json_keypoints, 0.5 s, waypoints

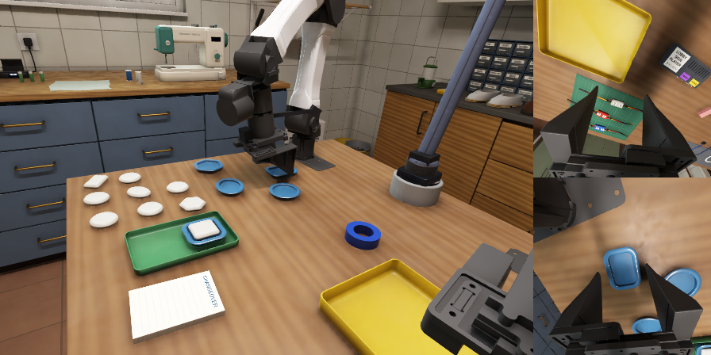R 183 -239 27, -17 3 -99, 15 99 0, 74. L 398 294 121, -3 -5 -100, -9 100 -5, 75. Camera 646 284 326, -56 -70 -44, -80 60 6
{"right": {"points": [203.9, -242.2, 145.2, 176.6, -285.5, 27.0, 190.2, -192.8, 27.0]}, "left": {"points": [401.4, 300.0, 241.2, 394.1, 341.5, 119.2, 402.4, 247.0, 123.5]}}

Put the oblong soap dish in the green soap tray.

{"right": {"points": [203.4, -241.5, 133.1, 176.7, -277.5, 15.1, 187.7, -199.8, 15.0]}, "left": {"points": [401.4, 299.9, 241.1, 394.0, 341.4, 119.2, 402.3, 246.9, 123.5]}}
